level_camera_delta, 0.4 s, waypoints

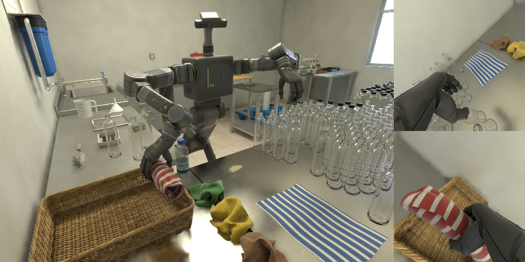R -153 421 629, -3 100 -1, -84 -3 -55, 44, tips 18 15 124, 20 75 125, 4 74 125, -13 76 122, -28 79 109. L 403 241 947, 0 100 0, -37 0 93, 46, tips 15 -16 125, 21 -77 125, 4 -78 126, -13 -78 122, -28 -80 109. Base. Camera 604, -2 38 93, 100 4 0

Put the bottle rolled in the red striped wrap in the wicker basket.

R454526514501505500486t500531492i500480495m501492498r500495499l501497500 L500500500500500500501t500500500i500499500m500499500r500499500l500500500 B499500500
